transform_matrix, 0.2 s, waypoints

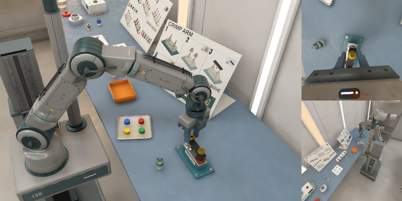R 282 501 95, -1 -1 -100, -27 96 -1, 36. Base. Camera 915 41 929, -69 32 -65, 42 91 0
matrix: -0.963 -0.268 -0.009 0.282 -0.268 0.963 -0.009 0.501 0.011 -0.007 -1.000 0.095; gripper: 0.036
base: 0.000 0.000 0.000

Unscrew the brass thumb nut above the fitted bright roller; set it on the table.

matrix: -0.751 0.660 -0.003 0.283 0.660 0.751 -0.010 0.502 -0.004 -0.009 -1.000 0.095
base: 0.000 0.000 0.001
